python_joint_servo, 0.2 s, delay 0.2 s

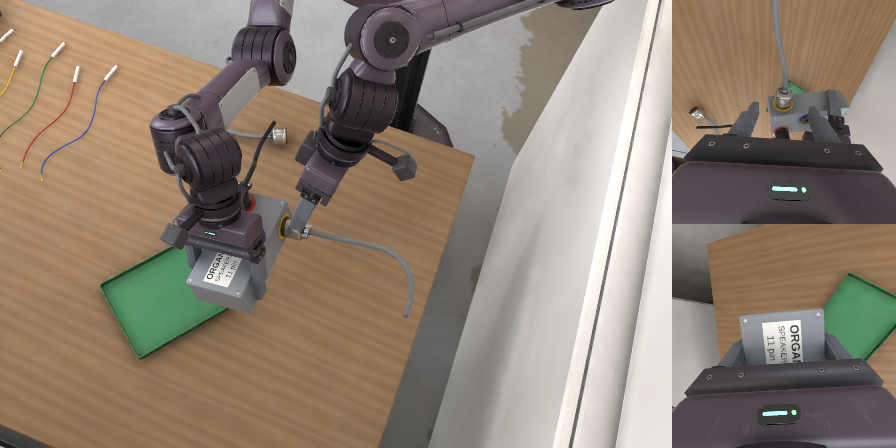R joints 63 -10 13 56 -58 -95 -118, 730 -99 162, 41 20 -89, -5 -97 -24, 90. L joints 129 8 -118 72 -59 35 63, 610 -15 238, 24 -23 -94, 95 -12 27, 70. Torso joints 640. Camera 1028 103 1053, -44 -8 -90, -28 96 5
right.servo_j([1.098, -0.175, 0.231, 0.979, -1.008, -1.661, -2.065])
right.gripper.move(0.090)
left.servo_j([2.245, 0.136, -2.065, 1.254, -1.036, 0.617, 1.105])
left.gripper.move(0.070)
torso.move(0.640)

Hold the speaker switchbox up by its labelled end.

right.servo_j([1.128, -0.107, 0.164, 0.931, -0.935, -1.674, -2.013])
right.gripper.move(0.080)
left.servo_j([2.300, 0.144, -2.065, 1.249, -1.069, 0.672, 1.088])
